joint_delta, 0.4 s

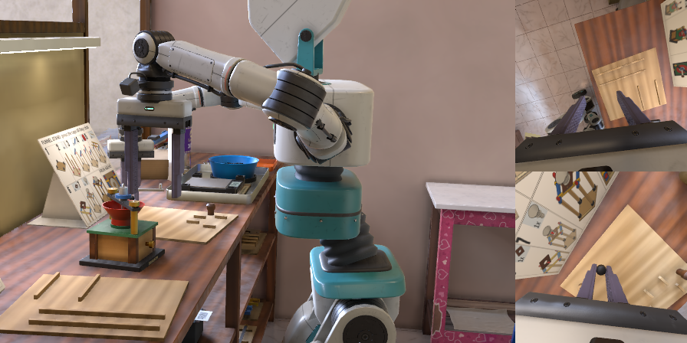R joints 97 50 -108 68 -81 79 -92, 555 -401 76, 1 0 -100, -95 -31 -1, 22. L joints 148 70 -126 110 -67 102 112, 370 370 273, 0 0 -100, 97 -24 0, 75. Torso joints 321. Base. Camera 170 1712 573, 1 -98 -19, -100 -1 3

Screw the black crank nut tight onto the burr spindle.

R537472528592499548449488 L500499500499501501500500 B500500500
